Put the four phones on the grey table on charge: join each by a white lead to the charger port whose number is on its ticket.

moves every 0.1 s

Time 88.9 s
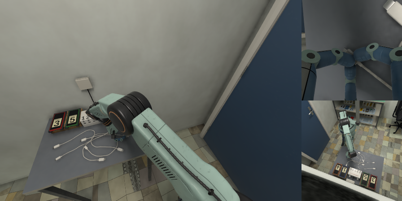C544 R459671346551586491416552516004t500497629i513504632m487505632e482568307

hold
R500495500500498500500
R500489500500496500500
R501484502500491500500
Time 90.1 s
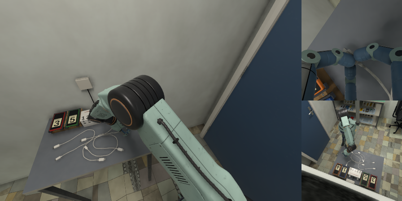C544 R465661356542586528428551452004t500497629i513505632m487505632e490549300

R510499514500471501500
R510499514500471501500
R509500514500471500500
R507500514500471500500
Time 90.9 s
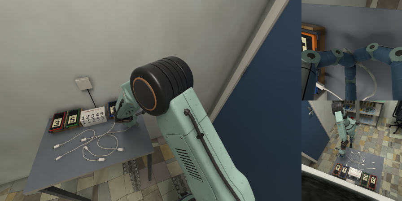C544 R470662369505587549492549413004t500497629i513505632m487505632e504539301

R492505517500472501500
R488508515500477501500
R485508513500482501500
R486506509500488501500
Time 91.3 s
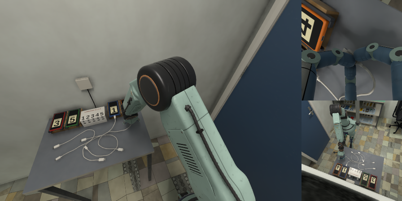C544 R465665375488587547522549416004t500497629i513504632m487505632e506541305

R489504506500494500500
R494502503500498500500
hold
hold
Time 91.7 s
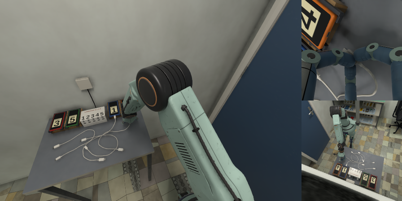C544 R462666377485587546527549417004t500497629i513504632m487505632e505543307

hold
R499500505500500501500
R498500510
R497501514500500501500
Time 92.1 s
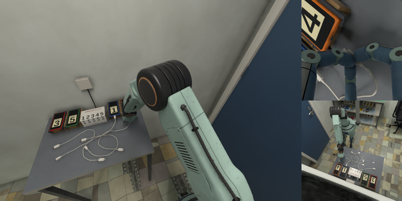C544 R461666380484587546527549417004t500497629i513504632m487505632e505544308

R496501515501501501500
R496501513
R497500510
hold
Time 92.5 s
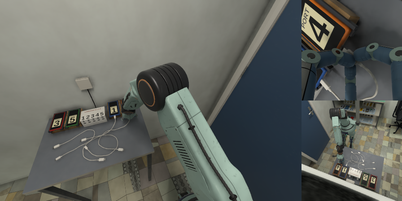C544 R460666385484587547525550417004t500497629i513504632m487505632e505547310

hold
R500499500
hold
hold
R499501500
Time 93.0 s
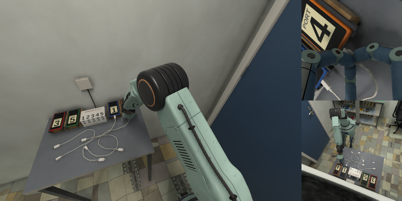C544 R460666385484587547526550417004t500497629i513504632m487505632e505547310

R498502501
hold
hold
R500500500
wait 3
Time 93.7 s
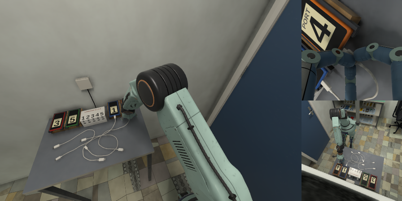C544 R459667385484587547526550417004t500497629i513504632m487505632e504547310

R500501500500501500500
R499501501
R499500502
hold
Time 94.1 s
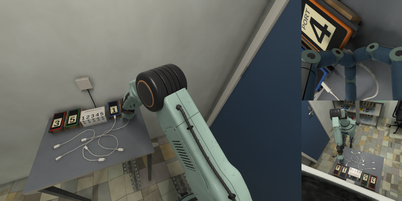C544 R459667386484587547525550417004t500497629i513505632m487505632e504548311

R499499502
R499500503
Ri492498495m508498495
R500500502t500496501i495500496m505499496
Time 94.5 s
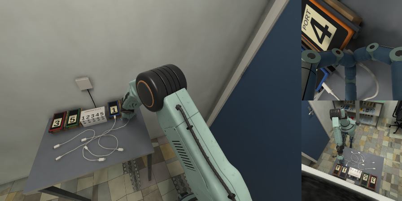C544 R459667386484587547525550417004t500497629i513505632m487505632e504548311

R499500503t500488503i500503499m500502499
R499500503t500484503i504505500m496504500
Ri505505501m496505501
R500500501t500493501m496504501
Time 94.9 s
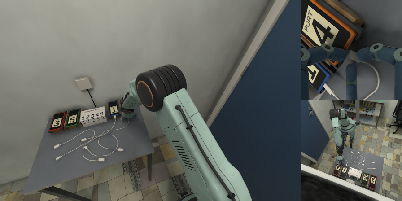C544 R459667387484587547525550417021t500482632i516509632m484509632e504549311

R500499501501500500500m498502500
R501499500503500500500i501500500
R501499498504500501500
R500499498504500501500
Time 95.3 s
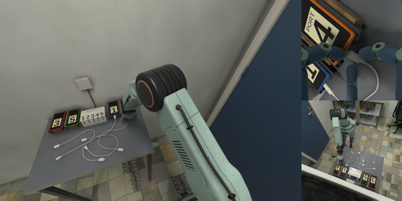C544 R459666387484584551524554419024t500480633i518510633m483510632e504548311

R500499498505500501500
R502501496506500501500
R502501494507500502500
R503502493509500503500
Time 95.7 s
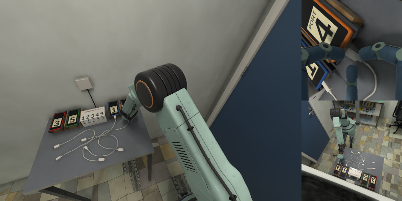C544 R460666385482579559523562425024t500480633i518510633m483510632e503547309

R503502492511500503500
R502501491512500504500
R501500492512500504500
R500500495508500502500
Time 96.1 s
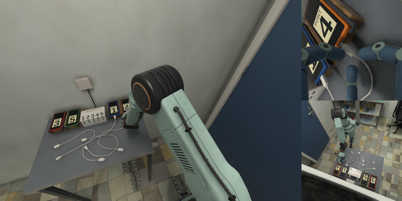C544 R460666382478567571520574436024t500480633i518510633m483510632e501548308

hold
hold
hold
R498502504505502502500
R496503508510503504500
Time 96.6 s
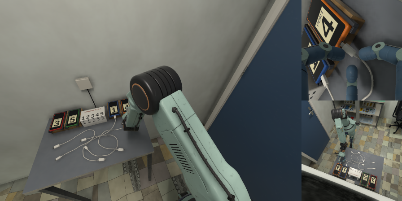C544 R460666383478563574518577439024t500480633i518510633m483510632e500549309

R495505510513503504500
R495505509513503504500
R497507506512503503500
R499507503511503503500
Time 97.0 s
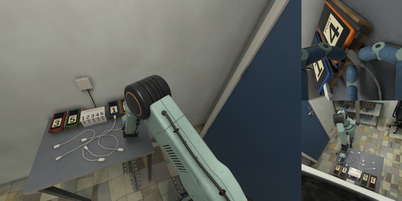C544 R458668387479548585512588454024t500480633i518510633m483510632e495558311

hold
hold
R500500500501500500500
Rt500505500i495498500m504497500
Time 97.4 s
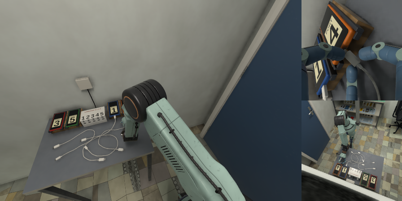C544 R458669387479542588510591459024t500480633i518510633m483510632e493561312

hold
Rt500505500i495498500
Rt500504500i495497500m504498500
Rt500504500i496497500m504498500
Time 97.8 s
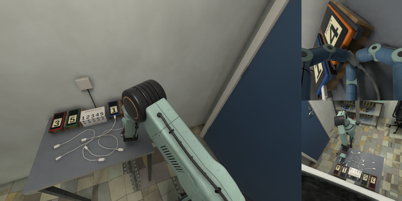C544 R458669387479542588510591459014t500486633i513508633m486508633e493561312

Rt500499500i499499500m501500500
Rt500502498i496497496m504498496
Rt500504496i492495493m508495493
R500500501499500500500t500507495i489494491m511494492
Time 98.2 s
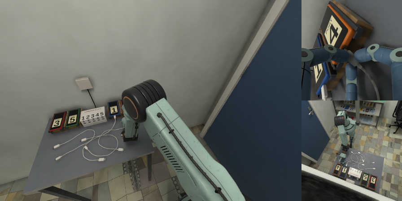C544 R458669387479542588510591459011t500487631i512506632m487506632e493561312

R500499501493499498500i490495493
R500498501487498496500t500504498m510497494
R501497501485498496500t500503500i490496493
R501497501484498496500t500502501
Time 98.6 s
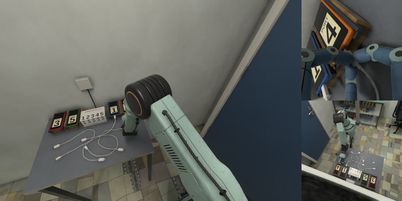C544 R458669387480556580514583446007t500491628i512505632m488506631e496555311

R501496501484497495500t500501501i489496493
R501496501484497495500
R500497501486498496500
R500498502489499497500
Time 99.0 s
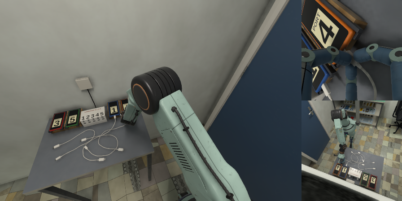C544 R459668387481573565521568430007t500491629i512505632m488506631e501549310

R500498502491499498500
R499498501493498498500i488497492m511497493
hold
R499500501499500500500t500500501
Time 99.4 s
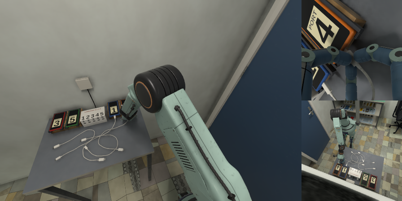C544 R459667387482580557524560424007t500491629i511505632m488506631e503548310

hold
hold
hold
R500500502m511497492
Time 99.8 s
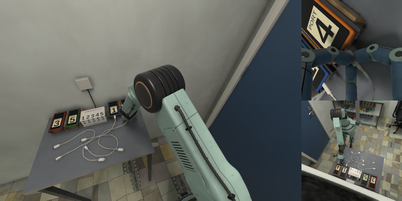C544 R459667387482580557524560424007t500491629i511506632m488506631e503548310

R500500503i488497491
Rt500499502m512497492
R499501503
R499501503i488497492
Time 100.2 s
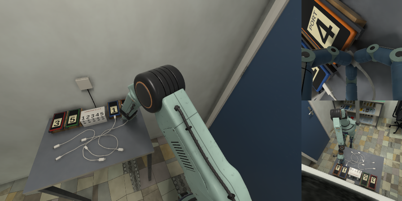C544 R459667387482580557524560424008t500491629i511506632m488506631e503548310

Rm511497492
hold
hold
R500500503t500503500i483494487m516495488
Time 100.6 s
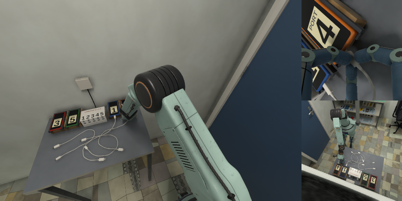C544 R459667387482580557524560424008t500491629i511507632m488506631e503548310

R499500504t500504498i482493485m518494486
Rt500504499
R499501504
hold
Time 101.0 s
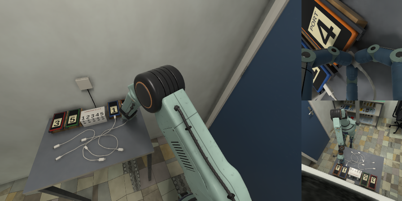C544 R458667388482580557524560424008t500492629i511507632m488507631e503549311

hold
Rt500504499i480491483m519492484
R499501504i479491482m520492483
R499501505
hold
R499501505i480491482
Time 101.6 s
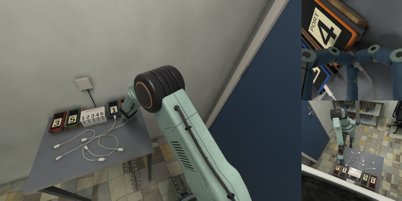C544 R458667388482580557524560424008t500492629i511508632m488508631e503549311

R498501505
R498501505
R499501505
R499501506t500503500
